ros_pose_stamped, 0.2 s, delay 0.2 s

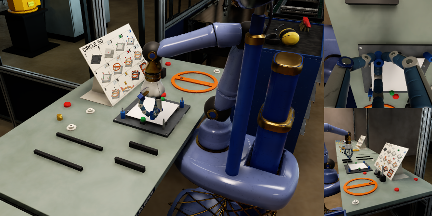R 274 169 104, 1 1 -100, 87 -49 0, 15, tips 0 -14 146, 14 8 146, -13 8 146. Base. Camera -185 1050 747, 36 -77 -53, -90 -43 0
pose: {position: {x: 0.2743, y: 0.1688, z: 0.1041}, orientation: {x: -0.864, y: -0.503, z: -0.007, w: 0.004}}
gripper: {position: 0.0146}
thumb: {thumb_x: 0.0000, thumb_y: -0.0143, thumb_z: 0.1459}
index: {index_x: 0.0142, index_y: 0.0082, index_z: 0.1462}
middle: {middle_x: -0.0128, middle_y: 0.0080, middle_z: 0.1462}
base: {forward: 0.0000, left: 0.0000, turn_left: 0.000}

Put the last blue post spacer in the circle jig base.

pose: {position: {x: 0.2428, y: 0.1342, z: 0.0997}, orientation: {x: -0.881, y: -0.472, z: -0.002, w: 0.000}}
gripper: {position: 0.0004}
thumb: {thumb_x: 0.0000, thumb_y: -0.0065, thumb_z: 0.1420}
index: {index_x: 0.0039, index_y: 0.0027, index_z: 0.1410}
middle: {middle_x: -0.0030, middle_y: 0.0013, middle_z: 0.1402}
base: {forward: 0.0000, left: 0.0001, turn_left: 0.000}
